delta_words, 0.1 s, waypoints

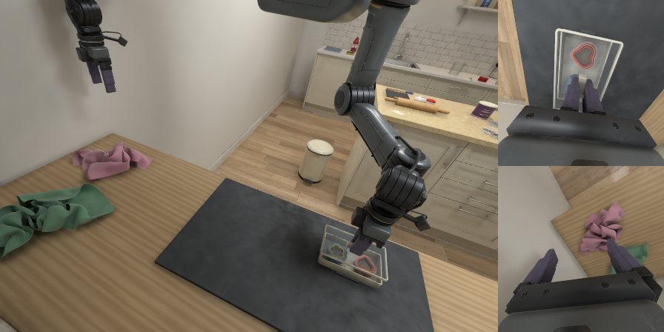R -469 308 795, 0 100 0, 76 0 -65, 94. L 339 487 343, -1 100 0, -41 0 -91, 13. Base. Camera 570, 7 60 80, 99 -12 0

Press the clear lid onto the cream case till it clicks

R right 0 L right 3 down 7 away 1 tipaway 0 close 13 B500500500
